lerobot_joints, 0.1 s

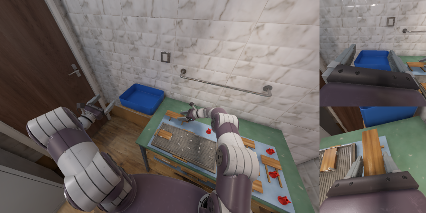R joints 3 52 32 49 -111 -58 -124, 618 -43 87, 22 78 -59, 96 -27 1, 58. L joints 60 -4 59 90 -70 -82 -160, 443 431 333, 98 -16 7, -14 -97 -21, 94. Torso joints 697. Base. Camera 24 17 757, 70 14 -70, 19 -98 0
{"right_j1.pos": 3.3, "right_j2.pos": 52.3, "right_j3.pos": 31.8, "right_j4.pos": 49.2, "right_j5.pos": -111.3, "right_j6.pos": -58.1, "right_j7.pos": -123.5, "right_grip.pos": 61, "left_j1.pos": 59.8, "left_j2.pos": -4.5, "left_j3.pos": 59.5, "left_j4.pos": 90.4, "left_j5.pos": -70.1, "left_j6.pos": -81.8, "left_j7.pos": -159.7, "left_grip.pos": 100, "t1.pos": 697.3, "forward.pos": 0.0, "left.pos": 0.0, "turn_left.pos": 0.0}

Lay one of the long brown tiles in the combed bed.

{"right_j1.pos": 3.0, "right_j2.pos": 40.2, "right_j3.pos": 38.9, "right_j4.pos": 58.9, "right_j5.pos": -108.3, "right_j6.pos": -56.7, "right_j7.pos": -128.8, "right_grip.pos": 50, "left_j1.pos": 59.8, "left_j2.pos": -4.5, "left_j3.pos": 59.5, "left_j4.pos": 90.4, "left_j5.pos": -70.1, "left_j6.pos": -81.8, "left_j7.pos": -159.7, "left_grip.pos": 100, "t1.pos": 697.4, "forward.pos": 0.0, "left.pos": 0.0, "turn_left.pos": 0.0}
